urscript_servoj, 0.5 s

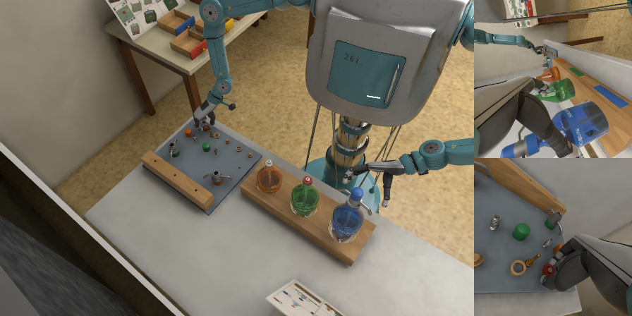R joints 44 75 -117 88 -21 -41 152, 259 -553 773, 3 -3 -100, 78 -63 4, 15, tips 15 25 125, 15 68 126, 6 43 74. L joints 49 60 -106 120 -52 -21 35, 353 133 914, 80 -16 -57, 20 98 0, 96, tips 15 20 119, 21 -113 120, 4 -114 121. Torso joints 422. Base. Camera 970 132 1896, -46 -35 -82, -50 86 -9
servoj([0.7602, 1.3013, -2.0425, 1.5436, -0.3664, -0.7076, 2.6553]) # right
rq_move(215) # right
set_thumb([0.015, 0.025, 0.125]) # right
set_index([0.015, 0.068, 0.126]) # right
set_middle([0.006, 0.043, 0.074]) # right
servoj([0.8614, 1.0434, -1.8436, 2.0940, -0.9093, -0.3737, 0.6040]) # left
rq_move(0) # left
set_thumb([0.015, 0.020, 0.119]) # left
set_index([0.021, -0.113, 0.120]) # left
set_middle([0.004, -0.114, 0.121]) # left
set_torso([0.422])
set_base([0.000, 0.000, 0.0000])

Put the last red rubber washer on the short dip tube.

rq_move(255) # right
set_thumb([0.015, 0.035, 0.123]) # right
set_index([0.016, 0.056, 0.123]) # right
set_middle([0.006, 0.043, 0.072]) # right
set_thumb([0.016, 0.020, 0.120]) # left
set_index([0.022, -0.113, 0.120]) # left
set_middle([0.004, -0.113, 0.121]) # left
set_base([0.000, 0.000, -0.0001])
